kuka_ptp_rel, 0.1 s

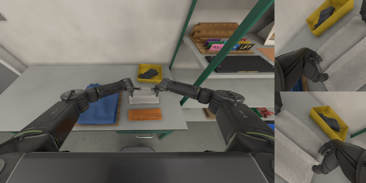R joints 60 35 -90 78 46 -51 59, 564 -161 178, -20 3 -98, 98 2 -20, 40, tips 12 13 104, 18 66 105, 3 66 105, -11 66 102, -23 68 92. L joints 58 17 -87 70 39 -60 66, 564 42 176, -20 -3 -98, -98 0 20, 40, tips 13 -13 105, 18 -66 105, 4 -66 105, -11 -66 102, -23 -68 92. Torso joints 803. Base. Head 0 54. Camera 127 -1 824, 58 0 -82, 0 -100 0

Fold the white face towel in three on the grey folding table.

R: PTP_REL {A1 0.02, A2 -0.43, A3 0.23, A4 -1.01, A5 -1.02, A6 0.83, A7 0.12}
R: GRIP(40.2)
L: PTP_REL {A1 0.17, A2 -0.63, A3 -0.06, A4 -1.10, A5 -1.22, A6 0.61, A7 0.26}
L: GRIP(39.7)
